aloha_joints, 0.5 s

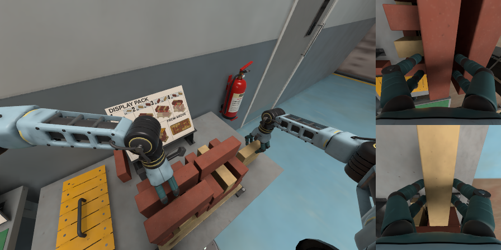R joints 73 58 -91 72 -94 72 -14, 521 -405 195, 0 0 -100, -87 -49 0, 44, tips 18 -30 131, 19 31 131, -19 31 131, -19 -30 131. L joints 104 37 -101 131 -74 75 -61, 285 57 350, -16 -9 -98, -86 -48 18, 59, tips 19 37 130, 19 -38 131, -19 -38 131, -19 37 131. Torso joints 754. Base. Camera 135 -7 777, 70 -5 -71, -7 -100 0
[1.814, 0.646, -1.770, 2.285, -1.297, 1.313, -1.057, 0.53, 0.019, 0.037, 0.130, 0.019, -0.038, 0.131, -0.019, -0.038, 0.131, -0.019, 0.037, 0.131, 1.268, 1.008, -1.589, 1.258, -1.641, 1.260, -0.253, 0.40, 0.018, -0.030, 0.131, 0.019, 0.031, 0.131, -0.019, 0.031, 0.131, -0.019, -0.030, 0.131, 0.754, 0.000, 0.000, 0.000]

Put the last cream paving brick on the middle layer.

[1.897, 0.726, -1.675, 2.304, -1.178, 1.404, -1.041, 0.56, 0.019, 0.039, 0.131, 0.019, -0.039, 0.131, -0.019, -0.039, 0.131, -0.019, 0.039, 0.131, 1.347, 1.057, -1.561, 1.361, -1.650, 1.361, -0.203, 0.25, 0.018, 0.000, 0.118, 0.019, -0.015, 0.107, -0.019, -0.015, 0.107, -0.019, 0.015, 0.108, 0.755, 0.000, 0.000, 0.000]
